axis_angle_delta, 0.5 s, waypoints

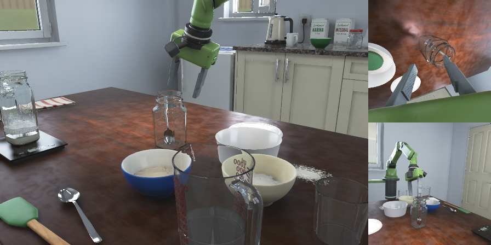R 645 -79 171, 39 -9 -92, 89 30 35, 62. Camera 94 515 336, 65 -70 -30, -74 -68 -2

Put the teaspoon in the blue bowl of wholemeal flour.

position: 1.8 0.1 1.1; rotation: -0.40 -0.03 0.91 36.6; gripper: 1.3
